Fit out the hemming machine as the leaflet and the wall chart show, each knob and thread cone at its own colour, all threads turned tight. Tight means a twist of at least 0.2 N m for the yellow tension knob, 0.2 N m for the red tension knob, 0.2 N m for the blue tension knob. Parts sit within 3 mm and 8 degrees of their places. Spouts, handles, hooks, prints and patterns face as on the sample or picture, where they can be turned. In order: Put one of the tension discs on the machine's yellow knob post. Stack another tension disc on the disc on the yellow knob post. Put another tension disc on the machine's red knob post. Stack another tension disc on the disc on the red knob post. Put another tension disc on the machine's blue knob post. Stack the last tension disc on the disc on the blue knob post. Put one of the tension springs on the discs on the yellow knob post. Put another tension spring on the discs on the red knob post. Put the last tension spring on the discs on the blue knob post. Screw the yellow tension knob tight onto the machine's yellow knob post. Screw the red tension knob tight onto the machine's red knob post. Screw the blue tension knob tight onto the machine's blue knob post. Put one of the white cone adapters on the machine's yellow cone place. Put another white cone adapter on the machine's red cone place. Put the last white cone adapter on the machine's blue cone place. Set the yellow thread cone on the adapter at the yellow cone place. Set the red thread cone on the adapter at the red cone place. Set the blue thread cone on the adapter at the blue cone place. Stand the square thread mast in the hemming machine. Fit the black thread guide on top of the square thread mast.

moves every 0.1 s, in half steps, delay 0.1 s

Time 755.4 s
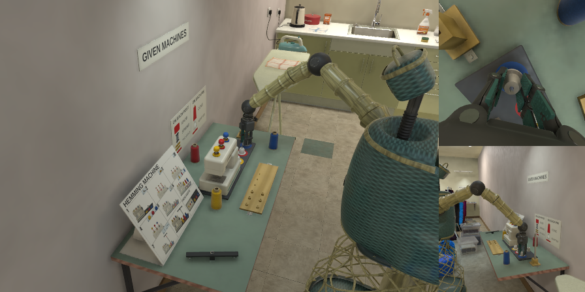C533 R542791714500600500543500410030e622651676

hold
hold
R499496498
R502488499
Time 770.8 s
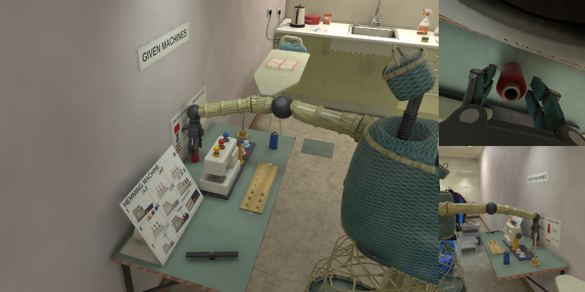C533 R466780676500600500529500596050e578694643

hold
hold
R502498499
R507484501
R518466506
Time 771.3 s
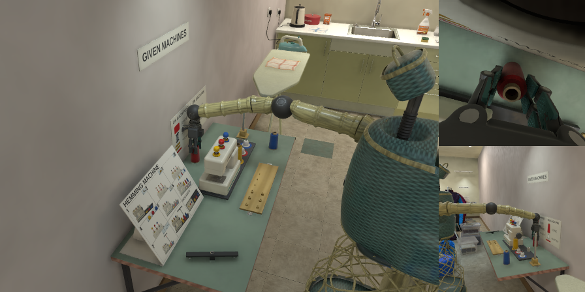C533 R466780676500600500529500596048e579693644

R544458512
R569460518500500500500
R586462524
R595462524
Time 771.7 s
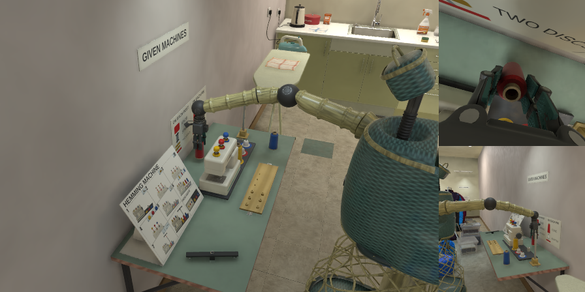C533 R477772679500600501529499596048e592676659

R600462525e592432572
R602464524e594442566
R601468527e592446556
R601470527e591450550
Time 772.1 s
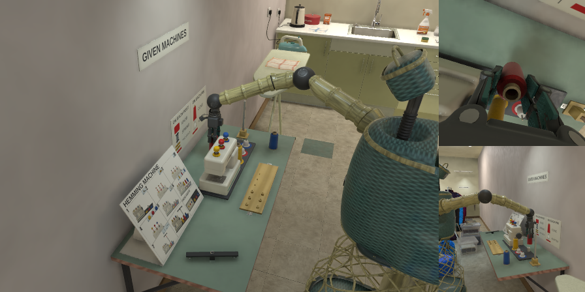C533 R498765684499600500529500596048e612661673

R602472524e594456547
R603476521e594462542
R602486519e593470539
R597500517e587480535
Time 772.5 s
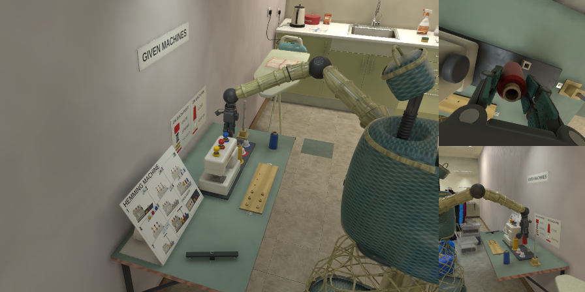C533 R520760689499600500529500596048e633653682

R575508513e565490524
R551512508e542498517
R526508504e518500507
Re505500502
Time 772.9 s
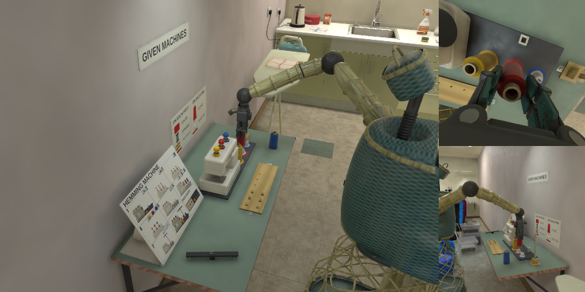C533 R534762692500600500529500596048e643651686

hold
hold
R500504500
R500512500
